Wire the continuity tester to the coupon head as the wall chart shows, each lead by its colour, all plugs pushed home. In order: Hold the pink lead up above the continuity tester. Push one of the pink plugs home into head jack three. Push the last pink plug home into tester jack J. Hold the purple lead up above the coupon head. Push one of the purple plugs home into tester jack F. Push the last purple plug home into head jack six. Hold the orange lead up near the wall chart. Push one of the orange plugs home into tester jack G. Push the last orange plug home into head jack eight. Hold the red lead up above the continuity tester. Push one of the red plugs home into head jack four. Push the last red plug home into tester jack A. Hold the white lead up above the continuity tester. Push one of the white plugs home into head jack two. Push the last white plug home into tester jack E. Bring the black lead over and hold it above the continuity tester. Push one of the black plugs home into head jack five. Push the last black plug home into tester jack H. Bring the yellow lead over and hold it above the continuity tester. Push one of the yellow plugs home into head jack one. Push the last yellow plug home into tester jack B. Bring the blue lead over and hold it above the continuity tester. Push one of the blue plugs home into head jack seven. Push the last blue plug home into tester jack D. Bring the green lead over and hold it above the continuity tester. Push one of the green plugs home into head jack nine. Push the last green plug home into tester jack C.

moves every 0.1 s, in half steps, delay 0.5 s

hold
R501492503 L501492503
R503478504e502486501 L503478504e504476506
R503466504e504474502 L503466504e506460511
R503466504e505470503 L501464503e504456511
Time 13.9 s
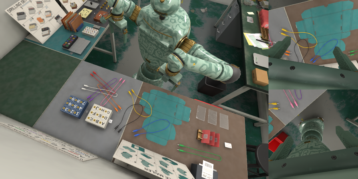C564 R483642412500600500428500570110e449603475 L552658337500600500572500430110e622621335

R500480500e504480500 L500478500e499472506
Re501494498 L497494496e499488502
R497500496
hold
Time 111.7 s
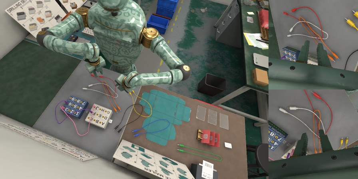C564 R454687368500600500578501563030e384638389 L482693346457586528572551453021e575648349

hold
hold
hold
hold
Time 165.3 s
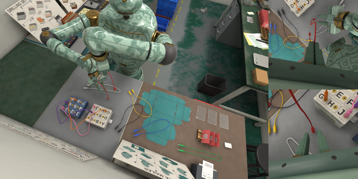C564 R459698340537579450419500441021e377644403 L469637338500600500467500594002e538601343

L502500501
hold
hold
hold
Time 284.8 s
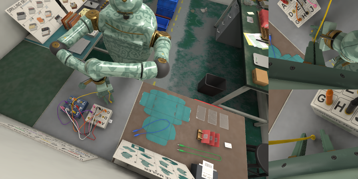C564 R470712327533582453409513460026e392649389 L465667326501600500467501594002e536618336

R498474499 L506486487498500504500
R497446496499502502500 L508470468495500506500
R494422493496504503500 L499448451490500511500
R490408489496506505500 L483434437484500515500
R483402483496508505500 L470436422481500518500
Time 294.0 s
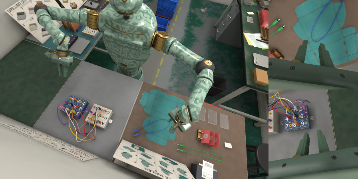C564 R395674357483579441404500527021e361631448 L569693286500600500447500585030e602634350

hold
hold
hold
hold
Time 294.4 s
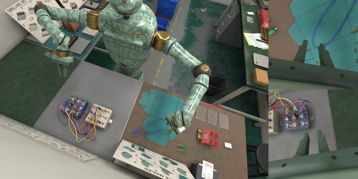C564 R395675356483579441404500527021e361631447 L570706285500600500447500585030e602640349

hold
L500498500
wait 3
L503518504500496500483
L504538506500494500500
R500500500 L506550507500494500500
L506552507500494500500
L505542504
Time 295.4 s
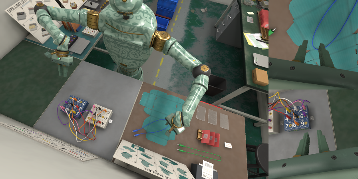C564 R395675356483579441404500527021e361631447 L569706285500600500447500585030e602640349

L501530503
L500520500
L500514500
L500508500
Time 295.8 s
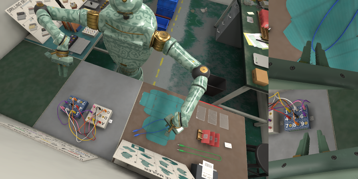C564 R395675356483579441404500527021e361631447 L570715286500600500443500582013e602644349

hold
hold
L500502500500500500487
L500498500
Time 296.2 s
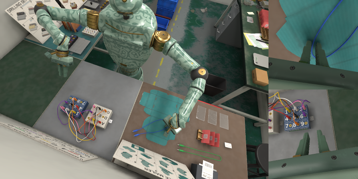C564 R395675357483579441404500527021e361631447 L571721287500600500443500582013e601646348

hold
hold
hold
hold
L496474500500498500500
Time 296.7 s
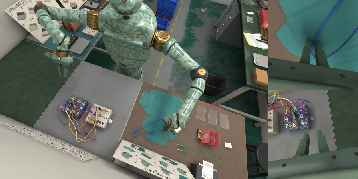C564 R395675356483579441404500527021e361631447 L570721287500600500443500582002e601646348

L487450500497494501500
L465440495496480505500
L441440490494468508500
L421442485493456510500e479480484
L409444482490448513500e473480478
L403444481489446515500
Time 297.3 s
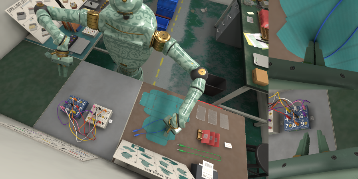C564 R395675356483579441404500527021e361631447 L570717286500600499442501581002e602644349

L401442480489446515500
L403444481489446515500
L403444481489446515500
L406442480489446515500
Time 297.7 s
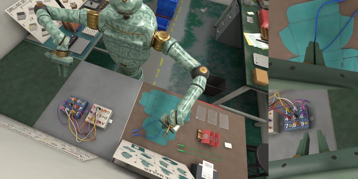C564 R395675356483579441404500527021e361631447 L556705284495600493422500562002e598640346

L409440482490446513500
L422434483490454511500
L437422488491464509500
L460404492495476506500
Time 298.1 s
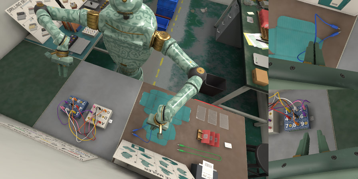C564 R395675356483579441404500527021e361631447 L534693279490598481404495526002e589637340

L479392497496486503500
L491382500
L497378501
L498378508500498500500
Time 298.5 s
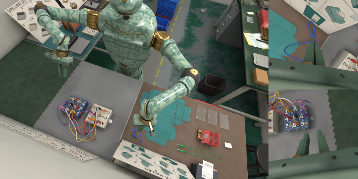C564 R395675356483579441404500527021e361631447 L516679275490595470401487490002e577632335

L495382515502496501500
L490400526504494500500
L485426537506490501500
L482458549508486502500
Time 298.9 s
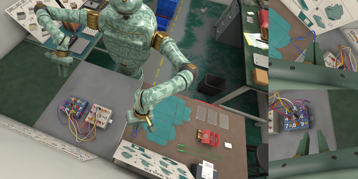C564 R395675356483579441404500527021e361631447 L511651274491594467403484481002e570619336

L478484561510482502500
L472496573512478503500
R504498500500498500500 L466498583514474504500
R525502494500490500500 L456500590516472503500
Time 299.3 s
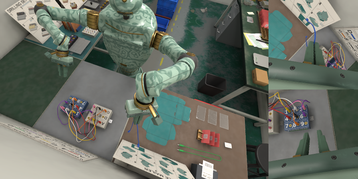C564 R395675356483579441404500527021e361631447 L510631278491595469404484477002e563606340

R553508485500478500500 L446502592517468501500
R584514475500466500500 L438502590517466501500
R608516471500456500500 L433500586519466502500
R620518470498452499500 L436500576518468500500
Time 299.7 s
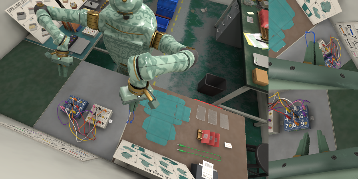C564 R396675356484579441404500527021e361631447 L503627294493597475410483459002e563603342

R623518469498450499500e526492417 L438502566516470499500
R623518469500450500500 L443504555512474499500
R621518468501450498500 L449510543509478500500
R620522470499450497500 L453532529509482500500
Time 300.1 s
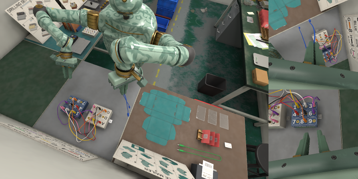C564 R412677351498579439400500503021e362629436 L489628313496599486424489436002e554601342

R614526474499452497500 L458556518507486499500
R589542480498464499500 L467558509504490500500
R559558488498476499500 L478546505504492502500
R530558497498486499500 L487534505
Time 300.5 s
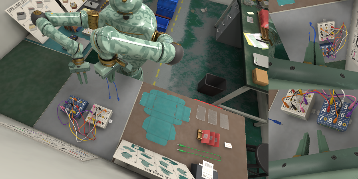C564 R439682344520579442406500467021e369628418 L477629325500600495438496422002e542601343

R511548501 L494526504
R502526501 L499514502
R499508502500500500500
hold
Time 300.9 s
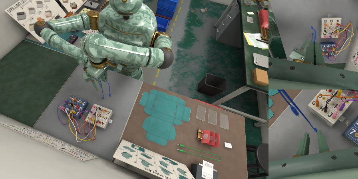C564 R457689340534579449417500444021e377634403 L470639328500600499445500417002e536608340

hold
hold
hold
hold
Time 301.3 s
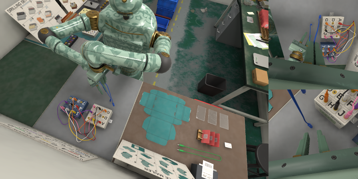C564 R460698340536579450419500441021e378638402 L468644328500600500446500416002e536611338

hold
hold
hold
hold
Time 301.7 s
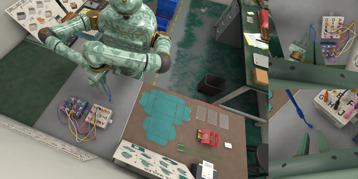C564 R460698340536579450419500441021e378638402 L468644328500600500446500416002e536611338

R515518492495500502513
R529540485489500504500
R534550479488500503500
R532550475488500501500
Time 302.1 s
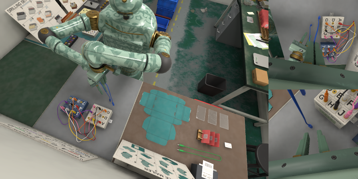C564 R460698340536579450419500441021e378638402 L468644328500600500446500416002e536611338

R527542475493500501500
R519532478
R510518487
hold
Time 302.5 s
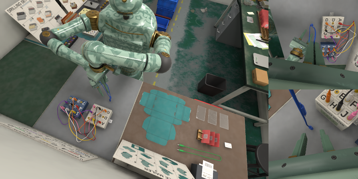C564 R464703337535577447419496441034e382644397 L468644328500600500446500416002e536611338

hold
hold
hold
R500500500
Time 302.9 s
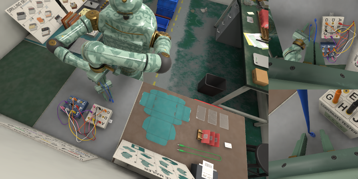C564 R469712332535575444419493441034e387650393 L468644328500600500446500416002e536611338

hold
R500498500500500500466
hold
hold
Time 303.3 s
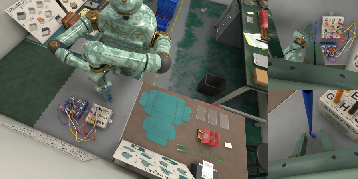C564 R469712332535575443419493441034e387650393 L468644328500600500446500416002e536611338

hold
hold
hold
hold
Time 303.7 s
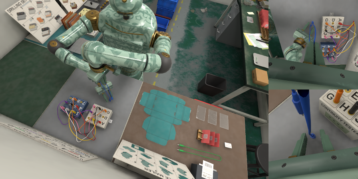C564 R469712332535575443419493441011e387650393 L468644328500600500446500416002e536611338

R495478502 L502482501
R488456501500504500500 L502464501
R468440503500510500500 L501450503
R448434502503516499500 L503444504
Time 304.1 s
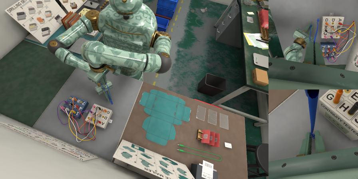C564 R469712332535575443419493441011e387650393 L468644328500600500446500416002e536611338

R436430501503520499500 L505448504
R431430501503522499500 L505458503
R429434500504522497500 L508482502
R428438497504522497500 L507508503
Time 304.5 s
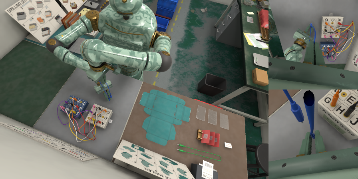C564 R465704332533575442417493444011e384644395 L469638328500600500446500416002e535607341

R423450490503526499500 L507544503
R416464485503528499500 L508574502
R412480476504532497500 L508594502
R411494474504532497500 L506600501
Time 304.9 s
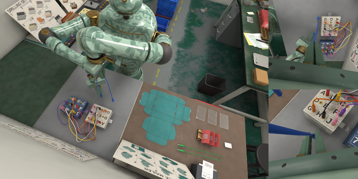C564 R452691332526575439411495456011e376635404 L470629328500600500446500416002e535601344

R427512477503526499500 L505590503e514574471
R446528484502520501500 L504576502e508560479
R471546491502512501500 L504554502e506542487
R489558499 L502536501e503526493
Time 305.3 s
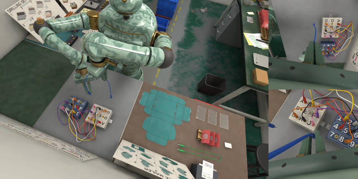C564 R435681330515576437404498474011e371630412 L471641329500600499446499416002e539611338

R499556502 L499520502
R501544503 L501512503
R503524504
hold
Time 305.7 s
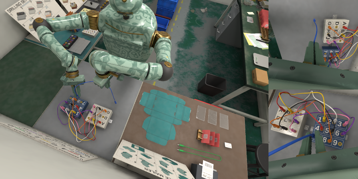C564 R420685325505578437400499492011e370633414 L472660329500600500446500416002e541624333

L500498500
R500500500
hold
hold
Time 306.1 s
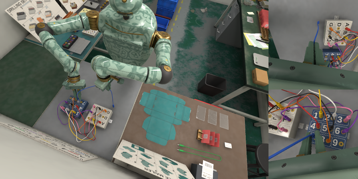C564 R420697325504578437400499492011e370639413 L472664329500600500446500416002e542626333

hold
R500508500
R498518499
R498520499
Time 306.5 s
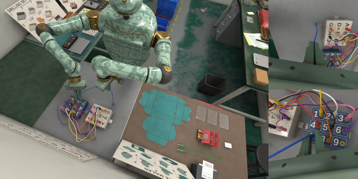C564 R420697325504578437400499492011e370639412 L472664329500600500446500416002e542626333

R500514500
R502512501
R502512501
R500510500
